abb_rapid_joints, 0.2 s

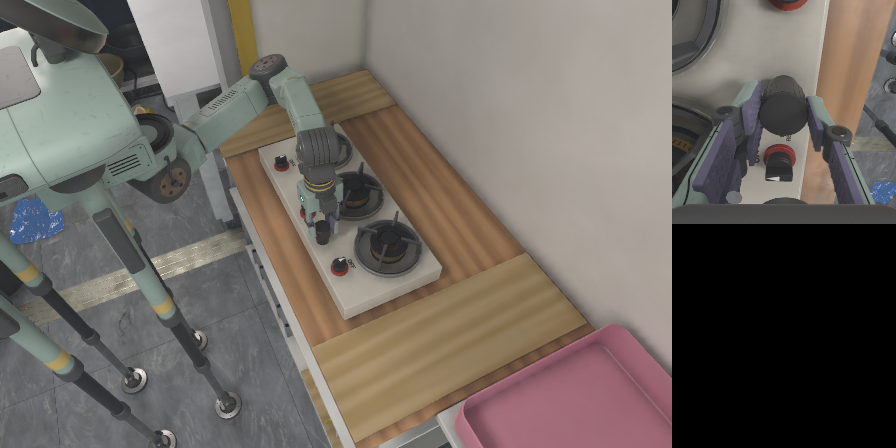R joints -19 95 71 127 74 102 167, 484 -254 918, 0 0 -100, -99 12 0, 36. Torso joints 618. Base. Camera 145 -810 1763, 34 51 -79, 82 -57 -1
MoveAbsJ [-19.3,94.9,70.9,127.1,74.1,102.0,166.7], vmax, fine, tool0;
g_MoveTo 35.8;
Set_torso [618.2];
Set_base [0.0,0.0,0.0];

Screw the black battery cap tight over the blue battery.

MoveAbsJ [-19.2,94.9,70.9,127.1,74.2,102.1,167.5], vmax, fine, tool0;
g_MoveTo 0.0;
